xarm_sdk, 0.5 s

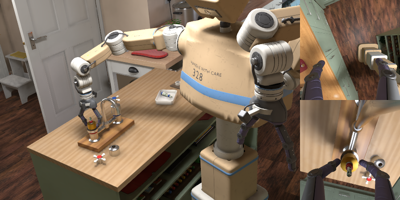R 352 -573 121, 0 0 -100, -52 85 0, 47, tips 0 -32 146, 0 32 147. L 366 455 483, 2 0 -100, 0 -100 0, 126, tips 0 75 146, 0 -74 147. Base. Camera 971 906 1015, -49 -74 -45, -80 59 -10
right.set_servo_cartesian([352.2, -572.6, 121.4, -179.9, -0.1, -148.4])
right.set_gripper_position(320)
right.move_thumb(0.0, -32.4, 146.1)
right.move_index(0.0, 31.7, 146.9)
left.set_servo_cartesian([366.2, 455.0, 483.2, -179.9, -1.4, 0.0])
left.set_gripper_position(850)
left.move_thumb(0.0, 74.5, 146.0)
left.move_index(0.0, -74.1, 146.5)
base.move(0.0, 0.0, 0.0)

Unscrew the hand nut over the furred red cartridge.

right.set_servo_cartesian([352.5, -572.7, 121.4, -179.9, -0.2, -212.9])
right.set_gripper_position(316)
right.move_thumb(0.0, -32.1, 146.1)
right.move_index(0.0, 31.3, 146.5)
left.set_servo_cartesian([366.1, 455.1, 483.2, -179.9, -1.4, 0.0])
